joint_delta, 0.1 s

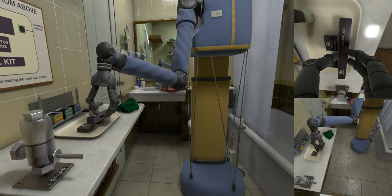R joints 25 6 47 92 -34 -104 -101, 729 -671 57, 22 -7 -97, 8 100 -5, 25, tips 0 -24 176, 15 23 178, -15 23 178. Torso joints 941. Base. Camera 1367 -398 254, -97 -12 -21, -11 99 -4

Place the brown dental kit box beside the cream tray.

R509508490475499497498485t500503500i500497499m500497499 B500500500
